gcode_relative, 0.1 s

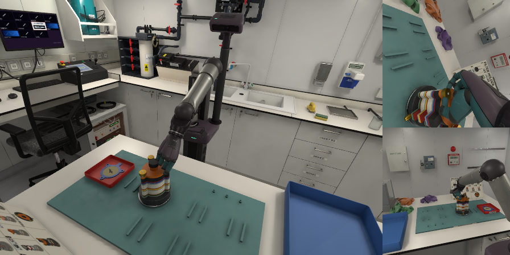R 610 166 164, 13 -32 -94, 93 37 0, 9, tips 17 30 106, 18 64 108, 7 45 63, -10 42 57, -22 41 51. Base. Camera 1087 473 661, -81 -35 -47, -43 90 6

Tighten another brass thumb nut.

G91 G1 X-0.4 Y-0.1 Z0.0 A0.1 B0.0 C-3.9 S0.0
